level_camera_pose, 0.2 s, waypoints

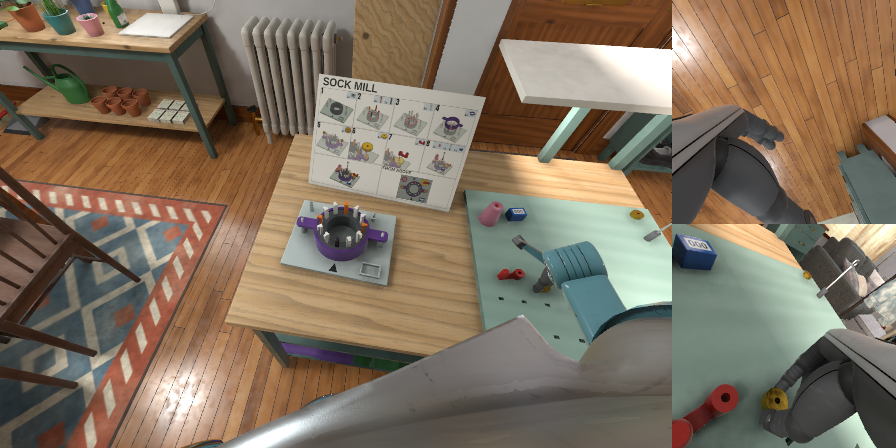R 480 617 275, 0 100 0, 93 0 37, 12, tips 15 26 124, 16 62 125, 6 44 70. L -248 787 -492, 15 25 -96, 18 -96 -22, 96, tips 15 12 123, 21 -106 124, 4 -106 125. Base. Head -21 54. Camera 1427, 0 81 59, 100 0 0
R620654319500600500593500537012t500500500i500500500m500500500 L438697127515525404518404478096t500500500i500500500m500500500 B500500500 E500500

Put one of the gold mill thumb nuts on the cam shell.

R620654319500600500593500537000t501513497i502489496m500500498 L438696127515524404518404479096
